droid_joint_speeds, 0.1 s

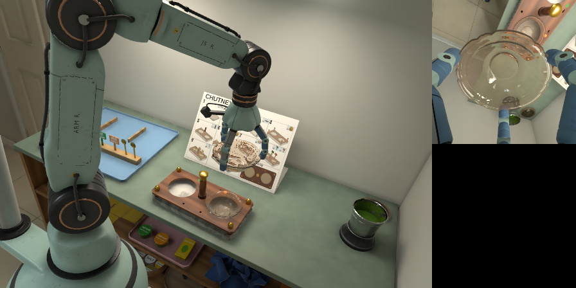R joints 36 0 110 3 66 -35, 315 -223 351, 0 0 -100, 100 -5 0, 121, tips 0 -70 147, 59 33 147, -59 33 147. Torso joints 308. Base. Camera -315 -467 831, 74 36 -56, 48 -87 7

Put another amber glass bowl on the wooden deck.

[-0.57, -0.33, 0.24, -0.05, 0.07, 0.26, 0.25, 0.000, 0.000, 0.000, 0.005, -0.023, 0.003, 0.000, 0.000, 0.000, 0.000, 0.000, 0.000, 0.00]
